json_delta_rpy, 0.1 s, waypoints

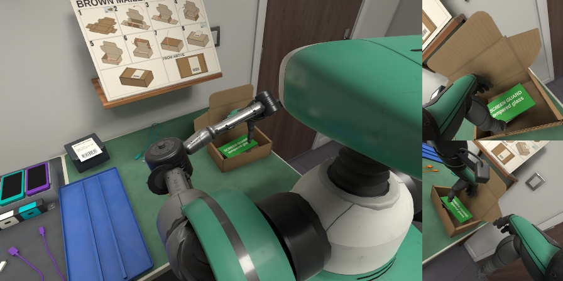R 465 -312 1024, 15 9 -98, 84 52 17, 96, tips 15 -12 123, 21 105 124, 4 106 125, -13 99 123, -29 98 105. L 510 -106 964, 6 1 -100, -98 -19 -6, 82, tips 15 2 124, 21 -96 125, 4 -96 125, -12 -96 122, -28 -96 106. Base. Camera -72 279 1502, 70 -32 -64, -43 -90 -2

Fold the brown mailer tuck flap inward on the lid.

{"right": {"position": {"x": 0.2, "y": 0.7, "z": 0.4}, "rotation": {"roll": 0.0, "pitch": 0.1, "yaw": 0.3}, "thumb": {"thumb_x": 0.0, "thumb_y": 2.0, "thumb_z": 1.0}, "index": {"index_x": 0.0, "index_y": -6.0, "index_z": 1.0}, "middle": {"middle_x": 0.0, "middle_y": -4.0, "middle_z": 0.0}, "ring": {"ring_x": 0.0, "ring_y": 1.0, "ring_z": -1.0}, "little": {"little_x": 2.0, "little_y": -14.0, "little_z": 4.0}}, "left": {"rotation": {"roll": 0.0, "pitch": 0.0, "yaw": 0.5}, "thumb": {"thumb_x": -0.7, "thumb_y": 0.6, "thumb_z": 0.0}, "index": {"index_x": -0.1, "index_y": -0.1, "index_z": -0.1}, "middle": {"middle_x": -0.1, "middle_y": -0.5, "middle_z": 0.0}, "ring": {"ring_x": 0.1, "ring_y": -0.1, "ring_z": 0.0}, "little": {"little_x": 0.1, "little_y": -0.2, "little_z": -0.1}}, "base": {"forward": -0.2, "left": 0.1, "turn_left": 0.0}}
